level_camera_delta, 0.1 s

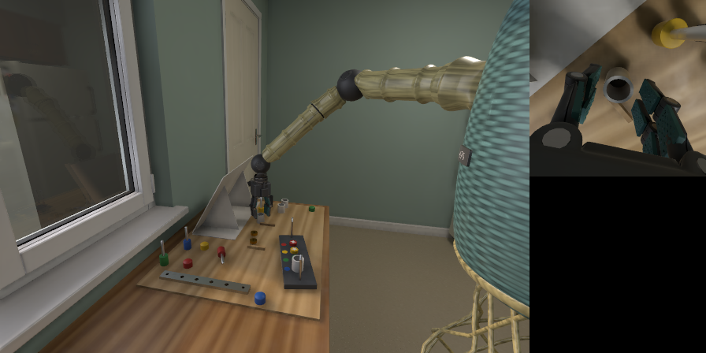R -13 504 1116, 1 100 0, 91 0 41, 53. Base. Camera 563, 0 28 96, 100 -1 0

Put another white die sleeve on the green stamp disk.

R500514500500500500500 B500500500
